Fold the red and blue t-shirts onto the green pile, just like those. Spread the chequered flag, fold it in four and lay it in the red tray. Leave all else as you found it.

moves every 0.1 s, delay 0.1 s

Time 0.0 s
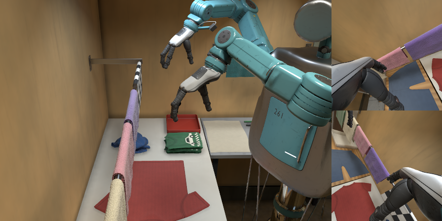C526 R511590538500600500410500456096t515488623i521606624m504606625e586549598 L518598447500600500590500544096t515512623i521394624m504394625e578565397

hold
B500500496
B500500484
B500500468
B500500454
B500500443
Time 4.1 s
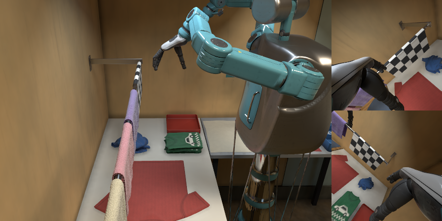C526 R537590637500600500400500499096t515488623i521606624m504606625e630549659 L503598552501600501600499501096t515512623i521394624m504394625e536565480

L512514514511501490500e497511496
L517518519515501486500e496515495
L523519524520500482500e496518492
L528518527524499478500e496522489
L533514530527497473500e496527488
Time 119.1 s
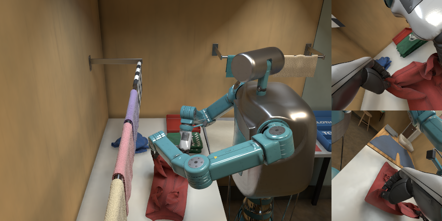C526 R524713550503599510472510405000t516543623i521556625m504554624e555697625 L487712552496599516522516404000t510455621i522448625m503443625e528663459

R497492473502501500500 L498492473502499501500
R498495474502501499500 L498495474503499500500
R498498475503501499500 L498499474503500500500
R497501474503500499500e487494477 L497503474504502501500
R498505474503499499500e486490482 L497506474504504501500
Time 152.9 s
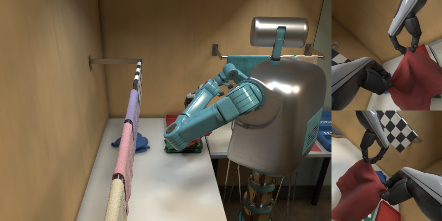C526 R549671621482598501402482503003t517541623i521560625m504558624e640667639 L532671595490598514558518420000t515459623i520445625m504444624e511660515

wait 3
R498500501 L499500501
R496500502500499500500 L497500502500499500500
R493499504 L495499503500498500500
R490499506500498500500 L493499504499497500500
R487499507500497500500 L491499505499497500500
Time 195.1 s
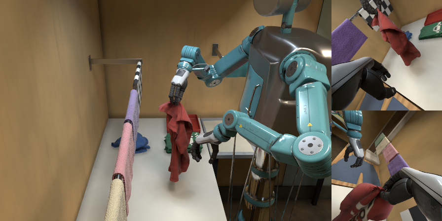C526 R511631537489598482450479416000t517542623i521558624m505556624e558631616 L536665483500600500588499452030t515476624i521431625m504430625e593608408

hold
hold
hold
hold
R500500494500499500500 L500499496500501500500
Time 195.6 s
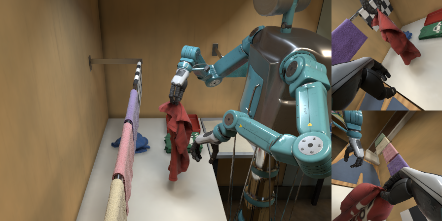C526 R511631537489598482450479416000t517542623i521558624m505556624e558631616 L536665483500600500588499452030t515476624i521431625m504430625e593608408

R500500487500498500500 L500498492500502500500
R499500478501497500500 L500497486500504500500
R498501472501495500500 L500497481500506500500
R498502467501493499500e485489482 L501496477500508500500
R498504465501493499500e482482487 L501495475500509500500
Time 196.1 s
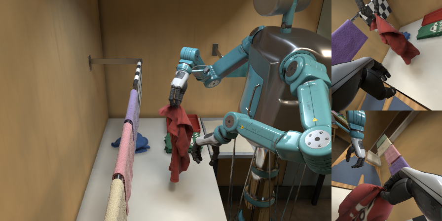C526 R510632529490598483454480413000t517542623i521558624m505556624e555630610 L536664478500600499585499448030t515476624i521431625m504430625e595602405

R498506468501492499500e483481489 L500494475500510500500
R499507473500492500500e489488487 L500493476501510500500
R499509481500492500500 L500493479501510500500
R500512489501493499500 L500493483500510500500
R499519497502496499500 L497493486500509500500
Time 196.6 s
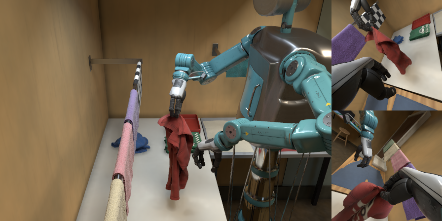C526 R509635514494598483467482407000t518542623i520558624m505556624e548623603 L536661465500600500575500433030t515476624i521431625m504430625e601587401

R499527503502498499500 L495493488500507500500
R500531507 L494494491500506500500
R500530509502501500500 L494495494500506500500
R500526513502502500500 L494496499500504500500
R500522517501502499500 L494497503500503500500
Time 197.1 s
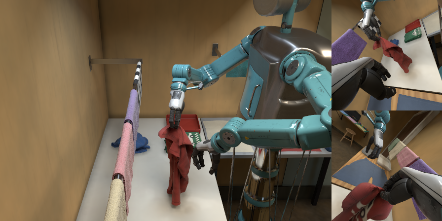C526 R509648516496599486470486406000t518542623i520557624m505556624e551627604 L533658459500600500565500424030t515476624i521431625m504430625e602584401

R500519522501503499500e514512515 L495497506500502500500
R499517526501503500500e515511517 L495497507500502500500
R500516530501503500500 L496498508500502500500
R500514532501503500500 L495498509500503500500
R499514533501503499500 L495498511
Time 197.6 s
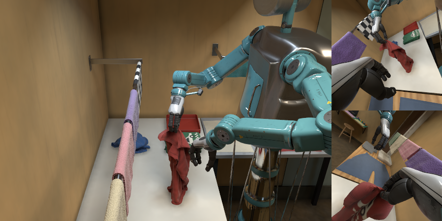C526 R509658528496599489465488407000t518542623i520557624m505556624e558632612 L531656462500600500562500421030t515476624i521431625m504430625e599587401

R499513534501503499500 L495498511500502500500
R499512533 L496498511500503500500
R500510532501503500500 L496498511
R499510531501504500500 L495498511500502500500
R500510530501505499500 L495498510500503500500
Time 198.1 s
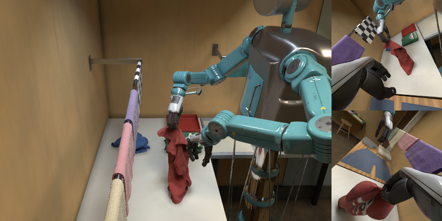C526 R509665545496599490460489409000t518542623i520557624m505556624e565633625 L528655468500600500558500419030t515476624i521431625m504430625e595593403

R499509530501505499500 L495497510
R500509530501505499500 L495498511500502500500
R499508531501506499500 L495498512500503500500
R500507531501506500500 L495498512
R500506531501505500500 L495498512500502500500
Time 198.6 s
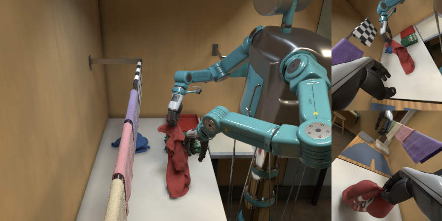C526 R509670561496600492452491413000t517542623i520557624m505556624e572632635 L526654474500600500554500416030t515476624i521431625m504430625e590598405

R499505529501505499500 L496497512500502500500
R499505525501504499500 L496497511500502500500
R499503521501503500500 L497499509500502500500
R500502516501502500500 L497499506
R500501510501502500500 L498499504
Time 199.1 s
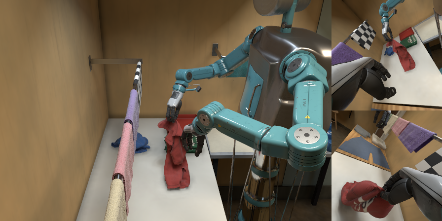C526 R509672575496600494445493417000t517541623i520557624m505556624e578629643 L524653479500600500551500414030t515476624i521431625m504430625e585603408

R500501505
hold
hold
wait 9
R500502500e500503500 L500503500e500503500
R500507500e500508501 L500508500e500510500
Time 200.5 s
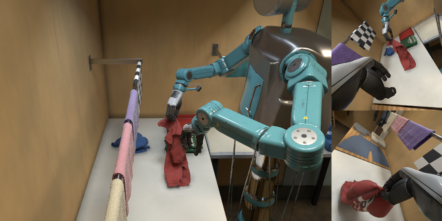C526 R509673578496600495443493418000t517541623i520557624m505556624e579629645 L523653480500600500551500414030t515476624i521431625m504430625e584603408

R500514500e500514501 L500514500e500517501
R500519500e499518501 L500519501e500522501
R500524500e500521501 L500523501e500524501
R500527500e500523500 L500526500e500525501
R500526500e500522500 L500526500e500525500
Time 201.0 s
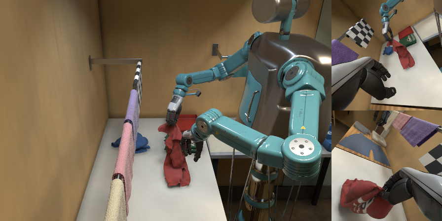C526 R509681578496600495443493418000t517541623i520557624m505556624e579636645 L523661481500600500551500414030t515476624i521431625m504430625e585612409

R500523500e499521501 L500524500e500523500
R500520500e499520502 L500520500e499522500
R500520500e499521501 L500520500e499521499
R500521500e499522501 L500521500e499522500
R500522500499500499500e499522501 L500522500e499523500
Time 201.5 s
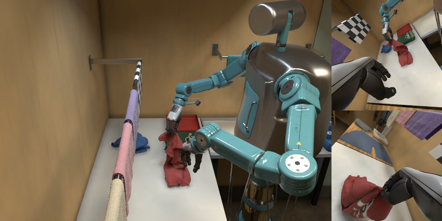C526 R509693578496600495443493418000t517541623i520557624m505556624e579647646 L523673481500600500551500414030t515476624i521431625m504430625e585624409

R500521500e499521502 L500521500e499522499
R500521500500500500500e499521502 L500521500e499521499
R500521500e499521501 L500521500e499521499
R500521500e499521501 L500521500e499521499
R500521500e499521502 L500522500e499522499
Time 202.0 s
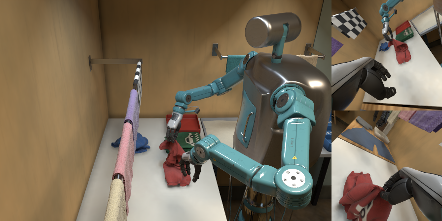C526 R509706578496600494443493418000t517541623i520557624m505556624e578661646 L523686481500600500551500414030t515476624i521431625m504430625e584638408

R500521500e498521502 L500522500e499522499
R500521500e498521502 L500521499e499522499
R500521500e498521502 L500520499e498521499
R500520500e498521503 L500520500e498521499
R500515500e497520503 L500516500e497519498
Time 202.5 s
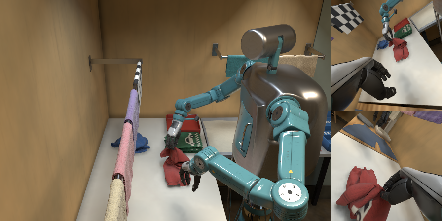C526 R509716578496600494443493418000t517542623i520557624m505556624e577670647 L523696480500600500551500414030t515476624i521431625m504430625e584647408

R500509500e498514503 L500510500e498514499
R500504500e499505502
hold
hold
hold
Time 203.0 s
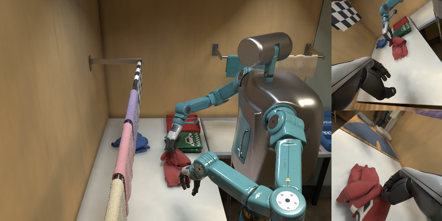C526 R509720578496600494443493418000t517542623i520557624m505556624e576675648 L523700480500600500551500414030t515476624i521431625m504430625e583653407

hold
hold
R500501501 L499501501500501500500
R500502502 L498501502
R500503503 L497501504
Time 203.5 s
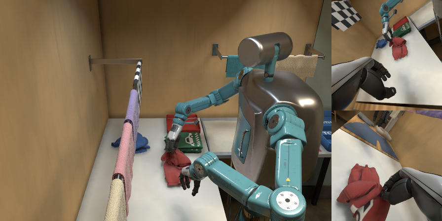C526 R509720578496600494443493418000t517542623i520557624m505556624e576675648 L523700481500600500551500414030t515476624i521431625m504430625e583653407

R500504504 L496502506500501500500
R500504506 L494503507
R499505507 L493503508500502500500
R499505508 L492504509
R500505508 L492504510500502500500i500499500
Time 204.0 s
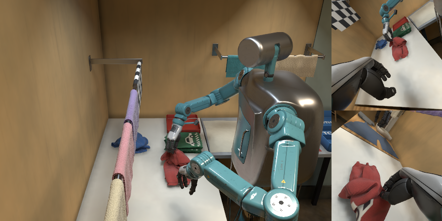C526 R509722581496600494443493418000t517542623i520557624m505556624e577675649 L520701484500600500549500413030t515476624i521431625m504430625e580657410

R500504509 L492504510500502500500t500496500i500501500m500501500
R500504509i500492498 L492503510500502501500t500499500i500500501
R500504509t499504498i500496499m500501500 L492503509500502501500t500497500i500501500
R500503509t498497500i501500500m500503500 L492504509t500501500i500499500
R500501507t498486502i500509501m500510501 L492504510500502500500
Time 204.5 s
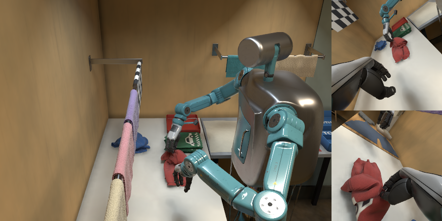C526 R509724585496600494443493418001t517541623i521557625m505556624e579673651 L516703489500600500546500411028t515474624i521431626m504431625e574662415

R500499503t498491502i500505501m500504501 L492503510
R500495500t499489501i500509501m500507501 L492503510500502500500
R501491500t500497500i500502500m500502500 L492504509t500501500
R501488500t500493500i500507500m500507500 L492504509500502500500i500501500
R502485499t500498500i500501500m500502500 L492504510
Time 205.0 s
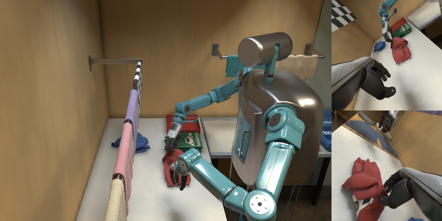C526 R509723587496600494443493418022t515528624i521566626m504565625e580672653 L512705494500600500543500410029t515475624i521430625m504431625e569666420

R504479495501502500500t500493500i500506500m500506500 L492503510500502500500
R507474490502503499500t500498500i500502500m500502500 L492503509
R508473486502504498500t500497500i500503500m500502500 L492504509500502500500
R508476483502504498500t500501500i500499500m500499500 L492504509
R508482482502503498500 L492503510500502500500
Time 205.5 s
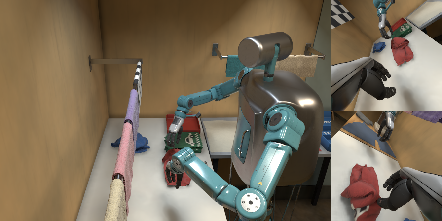C526 R512710582498600497440496420033t515523624i521571626m504571625e577670653 L508707499500600500539500408029t515476624i521431625m504431625e563669426

R508487481502503498500t500501500i500499500m499500500 L492503510500502501500t500501500
R509492480t500504500i500497500m500499500 L492504510500502501500t500497500i500502500m500501500
R509497479501502499500t501500500i500499500m500501500 L492504509t500499500i500501500m500501500
R509501478t500504499i500497499m500498499 L492503509500502500500t500497500i500502500m500501500
R509502476t500499500i500501500m500499500 L493503509t500501500i500499500m500499500
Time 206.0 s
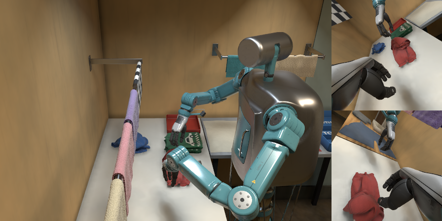C526 R516705572500600500436500423029t515525624i521568625m504570625e572674647 L503709504500600500537500407027t515474624i521433625m504432625e559670431

R508503477i500501500 L494503507500501500500m500499500
R507504478 L495502506500501500500
R505505483 L496501504
R504504488 L497501504
R502503494
